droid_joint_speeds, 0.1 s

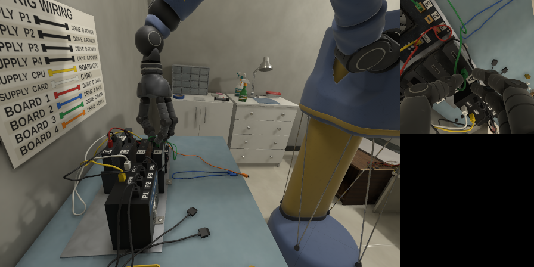R joints 151 44 100 94 43 34 67, 284 -984 994, 21 8 -97, 54 82 18, 14, tips 0 -19 176, 15 18 178, -15 18 178. Torso joints 684. Base. Camera 787 -901 1231, -91 9 -41, 7 100 7

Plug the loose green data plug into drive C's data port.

[-0.02, 0.02, 0.02, -0.02, -0.01, -0.01, 0.00, 0.91, 0.000, 0.000, 0.000, 0.000, 0.000, 0.000, 0.000, 0.000, 0.000, 0.000, 0.000, 0.000, 0.00]
